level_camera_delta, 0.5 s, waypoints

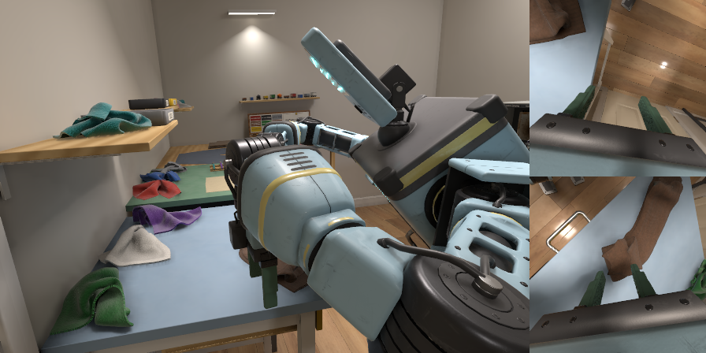R -18 328 828, -13 92 -38, -25 -40 -88, 46. L -19 299 448, 0 100 0, 28 0 -96, 77. Base. Camera 1162, -1 25 97, 100 5 0

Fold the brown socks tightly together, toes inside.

R488525489527497491497 L500500500
